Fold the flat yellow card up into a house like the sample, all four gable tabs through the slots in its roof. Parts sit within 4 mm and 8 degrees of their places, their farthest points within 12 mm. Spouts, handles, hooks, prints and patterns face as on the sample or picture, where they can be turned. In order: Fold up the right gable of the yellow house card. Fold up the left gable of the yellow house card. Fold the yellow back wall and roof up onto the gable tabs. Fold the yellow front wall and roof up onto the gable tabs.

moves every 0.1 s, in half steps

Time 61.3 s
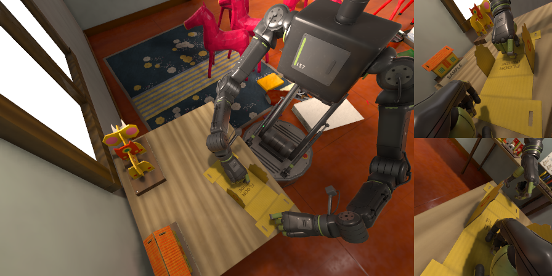C560 R518700320498600502570503429027t516518606i516576608m506544574r490540566l478539560e512657407 L556695275483598510598517493028t516483606i516423607m506457574r490460566l479461559e645664310

L506506498
hold
hold
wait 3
L497496502
hold
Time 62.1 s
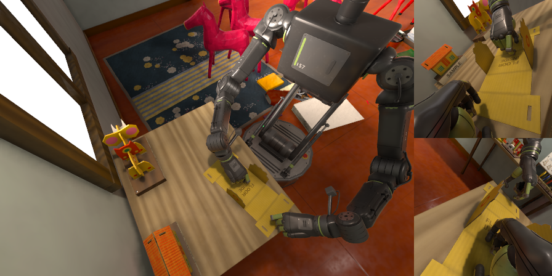C560 R518700320498600502570503429027t516518606i516576608m506544574r490540566l478539560e512657407 L557695275484598509598517492028t516483606i516423607m506457574r490460566l479461559e646664311

hold
hold
Ri498508503 L498502504498500497500
L495508506492500493500
L493510508491500492500
L493510508491500492500
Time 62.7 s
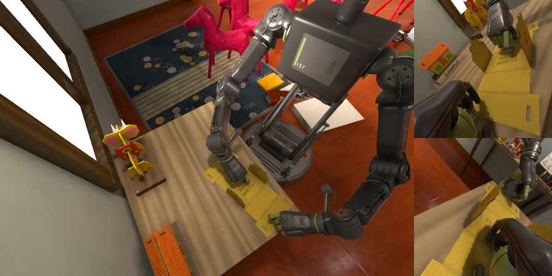C560 R518700320498600502570503429027t516518606i516576608m506544574r490540566l478539560e512657407 L556697275488599505599512492028t516483606i516423607m506457574r490460566l479461559e645664311

L495514504491500492500
L496518505495500494500
L498518504498500497500
L501514502
L500508500
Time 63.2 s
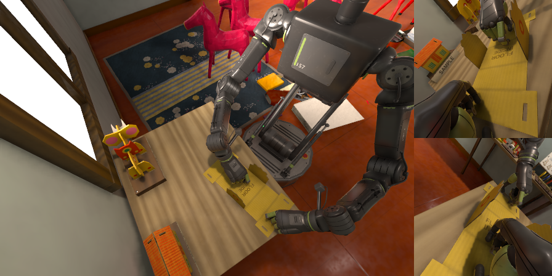C560 R518700320498600502570503429028t516518606i516576608m506544574r490540566l478539560e512657407 L555701276493600501599507491028t516483606i516423607m506457574r490460566l479461559e644665311

hold
Lt499500500
hold
hold
L495502506
L491504512
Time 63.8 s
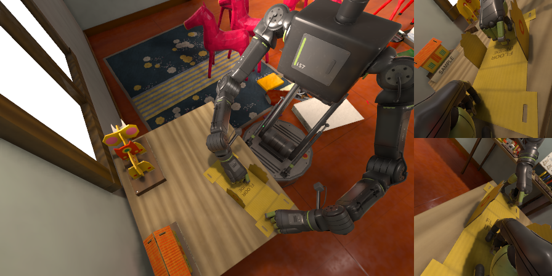C560 R518700320498600502570503429028t516518606i516577607m506544574r490540566l478539560e512657407 L554702276493600500599507491028t515483606i516423607m506457574r490460566l479461559e644665311

L488502514
L490502513499500498500
L493498510492500493500t501500500
L494494509485500486500
L494488509481500482500t503499500
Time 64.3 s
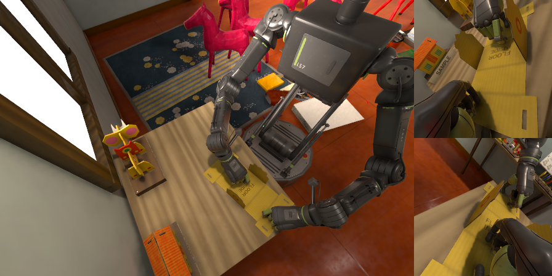C560 R518700320498600502570503429027t516518606i516576607m506544574r490540566l478539560e512657407 L553701278501600492600499491028t514484607i516424607m506457574r490460566l479461559e642665311

L494484509484500482500
L492478509496500495500t504498499i500500501
L490474510509500508500t502498500i500502500
L490470513518500517500t502495499i501506499m500500497r500499498l500499498
L492472513520500520500t502491498i501509497r500500497l501500497e503508508
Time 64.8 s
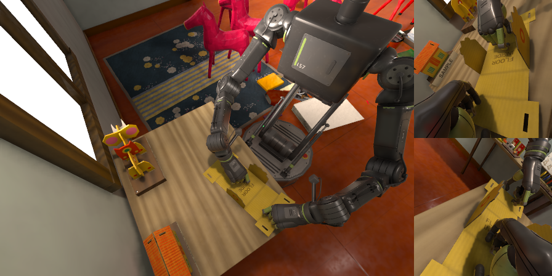C560 R518700320498600502570503429027t516518606i516576607m506544574r490540566l478539560e512657407 L552695279498600496600502491027t512484608i517427607m506457573r490460565l478461558e641663309

L506480498519500518500i501506498m500500497r500500497l501499497e510508507
L520492483518500517500t504498498i499495501m500500502r500500502l500500502
L523524478514500515500t504501499r500500502l500500502
L518552484510498510500r500500502
L503540500506498505500t500502500r500500501l500500501
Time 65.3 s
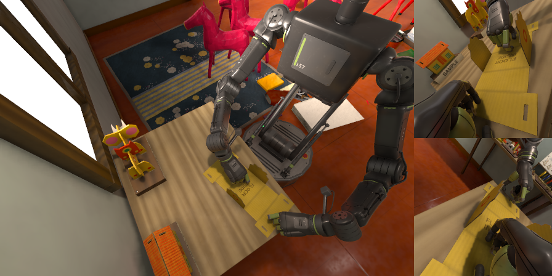C560 R517700320498600502570503429028t516518606i516577607m506544574r490540566l478539560e512657407 L556701276485599509599515493027t517482606i516424607m506457574r490460566l479461559e644666312

L488512511
L483502518
L485498516
L490484513502500503500
L493466510505500506500
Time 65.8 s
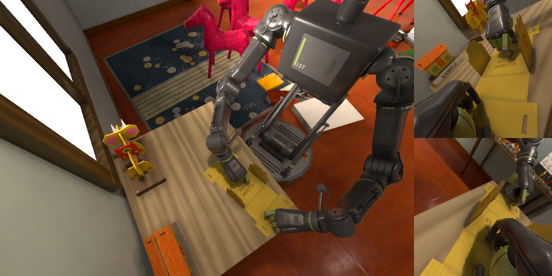C560 R517700320498600502570503429028t516518606i516576607m506544574r490540566l478539560e512657407 L552699279484598510598517493027t516482606i516424607m506457574r490460566l478461559e643667313

L493450508508500511500
L490438510514500515500
L483430518519500518500
L475426526521500522500
L468432534522502523500
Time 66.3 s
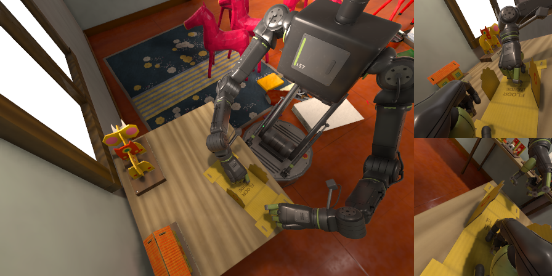C560 R517700320498600502570503429028t516518606i516576607m506544574r490540566l478539560e512657407 L547681284468591525594534497027t516482606i516424607m506457574r490460566l478461559e642666312

L462442539522500523500
L451452541521500522500
L445462543519500518500
L437474547518500517500
L437486547516500515500
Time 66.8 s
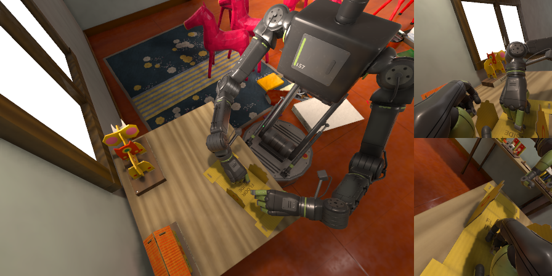C560 R517700320498600502570503429028t516518606i516577607m506544574r490540566l478539560e512657407 L532670296453578541586550505027t516482606i516424607m506457574r490460566l478461559e633670316

L447498539511500512500
L458504531507500510500
L472508523506500508500
L482510516506500505500
Ri498507504 L492506509
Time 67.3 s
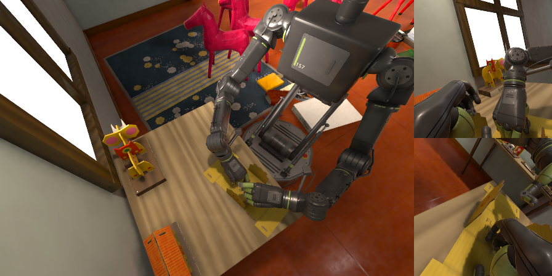C560 R517700320498600502570503429028t516518606i516577607m506544574r490540566l478539560e512657407 L523672303447571547583556508027t516482606i516424607m506457574r490460566l478461559e626673322

hold
hold
hold
Ri499508504
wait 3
L515492486496500498500
L531482472491500492500
Ri498507503 L543474458488500487500
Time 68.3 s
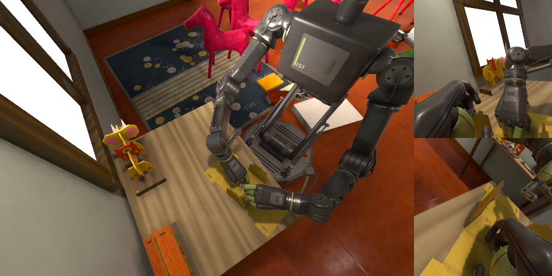C560 R517700320498600502570503429028t516518606i516577608m506544574r490540566l478539560e512657407 L526671300449574544584554507027t516482606i516424607m506457574r490460566l478461559e627672319

L552478449484500485500
L558500447480500480500
L559524451479500478500
L554548459479500478500
L552562463479500478500
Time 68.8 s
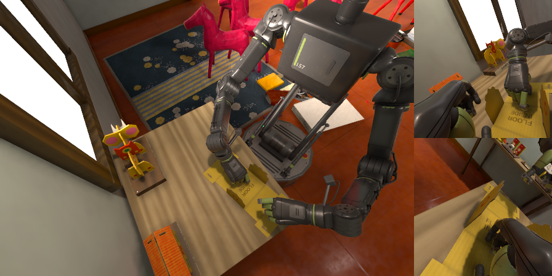C560 R517700320498600502570503429027t516518606i516576608m506544574r490540566l478539560e512657407 L541674286464589529592538498027t516482606i516424607m506457574r490460566l478461559e637665311

L549568466479500478500
L546566465480500480500
L542560469481500482500
L536550475484500485500
L527536482487500490500
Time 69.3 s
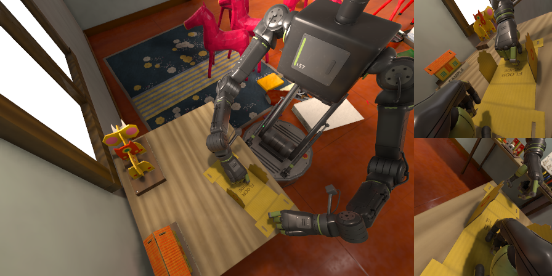C560 R518700320498600502570503429027t516518606i516576608m506544574r490540566l478539560e512657407 L554692276480597513598521493027t516482606i516424607m506457574r490460566l478461559e644664311

L519524488491500492500
L509510496
L502502499
hold
hold
